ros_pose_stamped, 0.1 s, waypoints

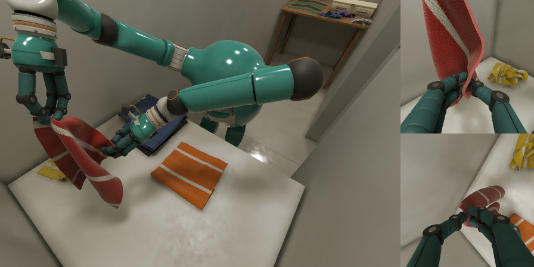R 666 -192 1223, 53 14 -84, -76 -36 -54, 0, tips 0 -8 146, 12 7 146, -12 8 146. L 613 -147 1067, 70 -58 -42, -70 -69 -20, 0, tips 0 6 146, 12 -5 147, -12 -3 147. Base. Camera 778 203 1490, -59 -26 -76, -43 90 2
right_pose: {position: {x: 0.6656, y: -0.1922, z: 1.2227}, orientation: {x: -0.802, y: 0.523, z: -0.191, w: 0.214}}
right_gripper: {position: 0.0000}
right_thumb: {thumb_x: 0.0000, thumb_y: -0.0077, thumb_z: 0.1455}
right_index: {index_x: 0.0115, index_y: 0.0070, index_z: 0.1460}
right_middle: {middle_x: -0.0115, middle_y: 0.0082, middle_z: 0.1463}
left_pose: {position: {x: 0.6128, y: -0.1472, z: 1.0666}, orientation: {x: 0.754, y: -0.374, z: 0.524, w: 0.127}}
left_gripper: {position: 0.0000}
left_thumb: {thumb_x: 0.0000, thumb_y: 0.0055, thumb_z: 0.1461}
left_index: {index_x: 0.0115, index_y: -0.0051, index_z: 0.1474}
left_middle: {middle_x: -0.0115, middle_y: -0.0032, middle_z: 0.1469}
base: {forward: 0.0000, left: 0.0000, turn_left: 0.000}

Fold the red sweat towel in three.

right_pose: {position: {x: 0.6608, y: -0.1908, z: 1.2122}, orientation: {x: -0.789, y: 0.544, z: -0.197, w: 0.209}}
right_thumb: {thumb_x: 0.0000, thumb_y: 0.0211, thumb_z: 0.1274}
right_index: {index_x: 0.0115, index_y: -0.0140, index_z: 0.1348}
right_middle: {middle_x: -0.0115, middle_y: -0.0129, middle_z: 0.1356}
left_pose: {position: {x: 0.6117, y: -0.1194, z: 1.0679}, orientation: {x: 0.754, y: -0.422, z: 0.500, w: 0.065}}
left_thumb: {thumb_x: 0.0000, thumb_y: -0.0240, thumb_z: 0.1264}
left_index: {index_x: 0.0115, index_y: 0.0190, index_z: 0.1335}
left_middle: {middle_x: -0.0115, middle_y: 0.0195, middle_z: 0.1339}
base: {forward: 0.0000, left: 0.0001, turn_left: 0.000}
